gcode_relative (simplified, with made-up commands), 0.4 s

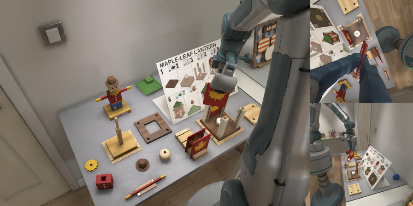R 383 -317 275, 1 0 -100, -65 76 -1, 2. Base. Camera 39 240 852, 54 -41 -73, -61 -79 -1

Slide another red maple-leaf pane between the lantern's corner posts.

G91 G1 X-6.8 Y-84.0 Z-0.6 A0.1 B0.1 C-33.0 S0.0
